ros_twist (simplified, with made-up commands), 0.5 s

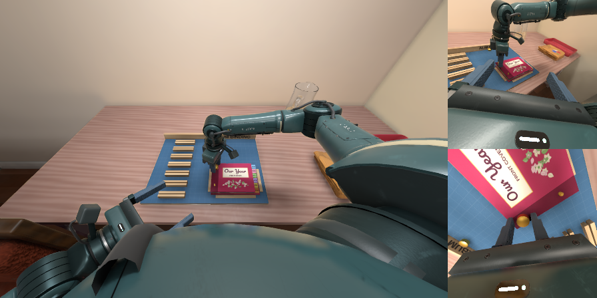R 457 -177 826, 1 1 -100, -63 78 0, 35. L 295 3 983, 32 -93 -20, -95 -33 1, 110. Base. Head -27 46. Camera 101 -36 1331, 62 -31 -72, -45 -89 0

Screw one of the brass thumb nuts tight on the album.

right_twist: {linear: {x: 0.000, y: 0.000, z: 0.000}, angular: {x: 0.00, y: 0.00, z: 0.01}}
right_gripper: {position: 0.023}
left_twist: {linear: {x: 0.000, y: 0.000, z: 0.000}, angular: {x: 0.00, y: 0.00, z: 0.00}}
left_gripper: {position: 0.110}
cmd_vel: {linear: {x: 0.000, y: 0.000}, angular: {z: 0.000}}
head: {pan: 0.00, tilt: 0.00}
